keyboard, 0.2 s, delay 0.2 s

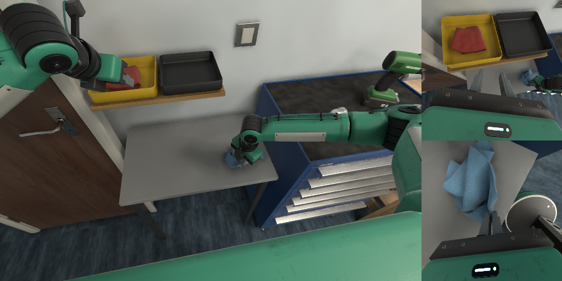R 127 661 417, -2 100 5, 64 5 -77, 5. L -228 288 423, 9 76 64, 99 2 -16, 36. Base. Camera 1519, 0 78 62, 100 0 0

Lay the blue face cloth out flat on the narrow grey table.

R> a4 r28 s1 i3 q18 l1 x5 L> f11 s14 k1 e10 j1
